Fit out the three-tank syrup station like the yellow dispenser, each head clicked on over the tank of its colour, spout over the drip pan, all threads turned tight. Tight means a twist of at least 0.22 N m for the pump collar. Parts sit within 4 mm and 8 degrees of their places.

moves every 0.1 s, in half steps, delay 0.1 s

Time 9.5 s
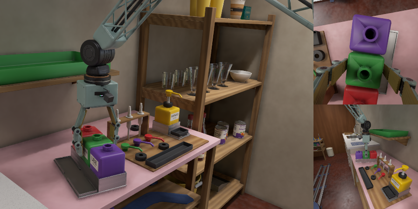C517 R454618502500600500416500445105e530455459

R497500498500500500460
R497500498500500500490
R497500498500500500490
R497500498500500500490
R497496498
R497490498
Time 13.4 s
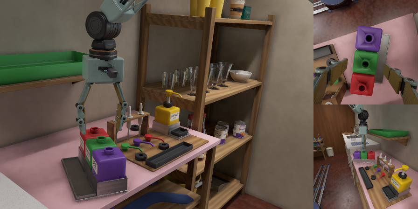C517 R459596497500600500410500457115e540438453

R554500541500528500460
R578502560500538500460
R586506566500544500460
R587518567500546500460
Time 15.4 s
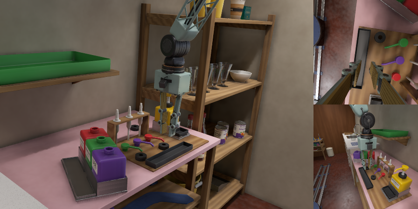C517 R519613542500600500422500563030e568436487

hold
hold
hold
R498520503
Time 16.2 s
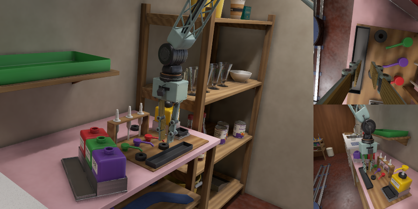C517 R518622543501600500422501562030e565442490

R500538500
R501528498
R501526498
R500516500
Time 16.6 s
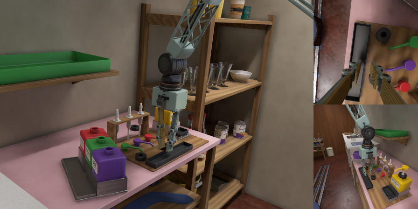C517 R518631543500600500422501562030e563448493

R500504500
hold
hold
R500500500500500500470
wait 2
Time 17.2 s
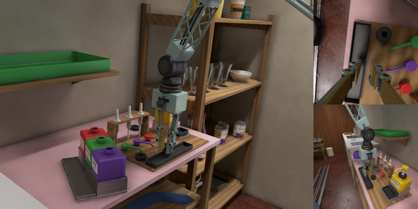C517 R518632543500600500422500562030e562450494

hold
hold
hold
hold
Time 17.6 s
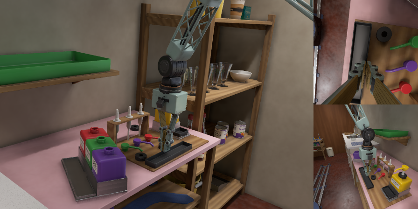C517 R518632543500600500422500563002e562450494

hold
R498494499
R497468498
R492438494
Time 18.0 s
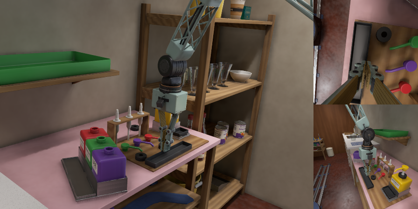C517 R518630543500600500422500563002e563448492

R478412483498492499500
R463408473497486498500
R450410463498480496500
R441416458498478496500
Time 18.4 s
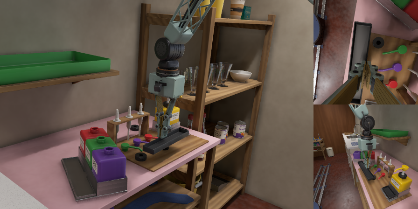C517 R513613539500600500418500557002e564439486

R432424453498478496500
R430430449497476498500
R426444446498474499500
R419456441498472499500
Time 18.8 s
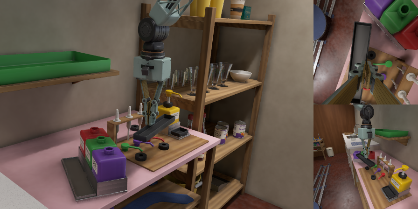C517 R497596527503600500408503539002e559430471

R415472437500468497500
R412484434498466496500
R412496434498466499500
R410502436498468499500
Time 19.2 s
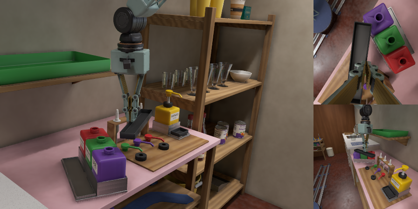C517 R480591515506600501402506519002e552432463

R412504434498468499500
R412504434500468500500
R412504434500468500500
R413502433500468500500
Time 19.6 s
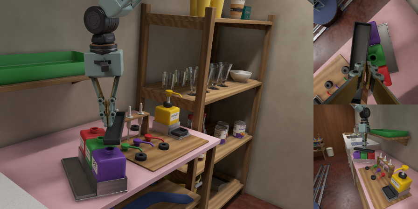C517 R459592499509600502401509492002e537440452

R410506433500468500500
R412506434500468500500
R415512437503466500500
R419524441503464500500
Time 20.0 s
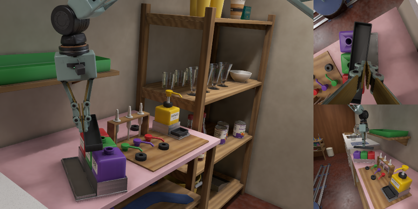C517 R442593487510599505405511471002e529447444

R443552457502476501500
R473578476499488502500
R500600497
R515604507499500504500
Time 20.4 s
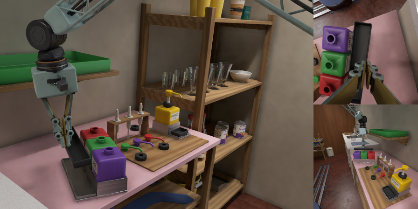C517 R432606478511599507411513456002e519459438

R520596511
R517574508
R511542506
hold
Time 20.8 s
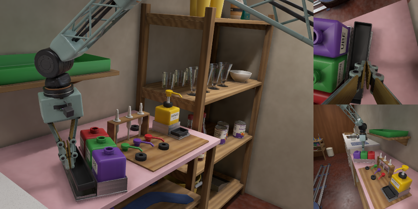C517 R435624480509599507411511456002e515467441

hold
hold
hold
hold
hold
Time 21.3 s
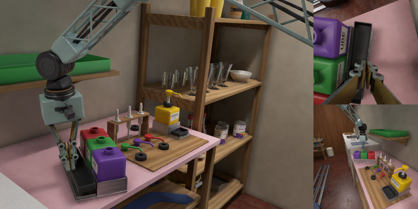C517 R435624480509599507411511457002e515468442

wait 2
R496508517
R489516532500502500500
R489524530
R493524515
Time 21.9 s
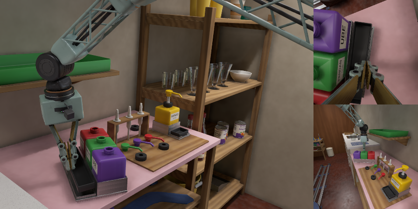C517 R434627485510599506410511457002e514471444

R498518506
R500516500
R500510497
R498504496
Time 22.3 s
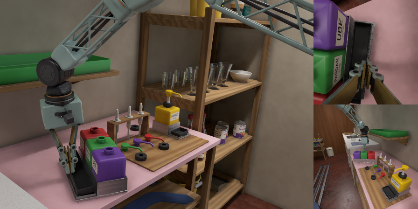C517 R434631485509599507410511457002e513475445

R499500494
R499500494498500503500
R501502498495500506500
R503502502491500511500
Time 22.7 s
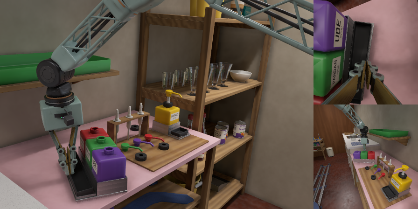C517 R433631485508600506410510457002e513475445

R505504504490500510500
R503506505491500508500
R502504504495500506500
hold
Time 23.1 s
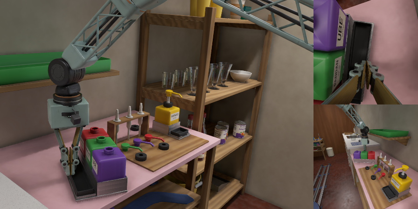C517 R434632485501600500410501457002e516472449

hold
hold
R500502500501500498534
hold
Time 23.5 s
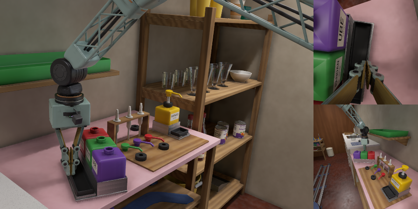C517 R434632486500600500410500457002e517471450

R500502500500500500500
hold
hold
hold
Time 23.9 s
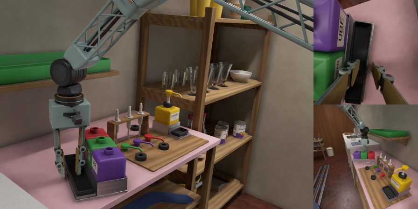C517 R434632486500600500410500457040e517471450

R500484500
R500454500
R500422500
R500406500
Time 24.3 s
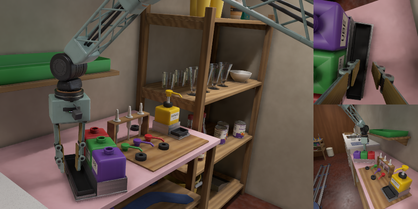C517 R434626486500600500410500457040e518468449

R501402506
R508402516501496498500
R520416536503492500500
R531434561503488500500
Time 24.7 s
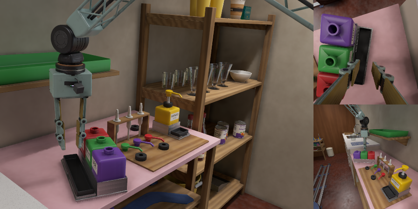C517 R435605488499600501411500455040e524455447

R540456581504486501500
R544472589505482504500
R546480590506482505500
R547486591507482503500
